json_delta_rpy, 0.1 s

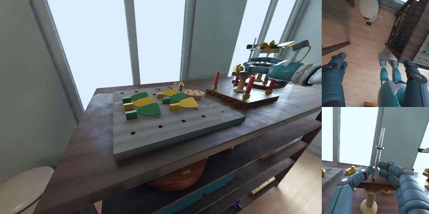R 349 -612 146, 95 -28 13, -31 -93 22, 8, tips 0 -13 145, 12 12 144, -12 13 146. L 472 243 299, 0 0 -100, 0 -100 0, 126, tips 0 75 145, 12 -74 147, -12 -74 147. Base. Head -35 25. Camera 175 -53 170, 74 -52 -42, -57 -82 0

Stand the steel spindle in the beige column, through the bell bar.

{"right": {"position": {"x": 0.0, "y": 0.1, "z": -2.0}, "grip": 0.05, "thumb": {"thumb_x": 0.0, "thumb_y": -5.1, "thumb_z": 1.5}, "index": {"index_x": 0.0, "index_y": 1.5, "index_z": 0.5}, "middle": {"middle_x": 0.0, "middle_y": 6.1, "middle_z": 2.5}}}
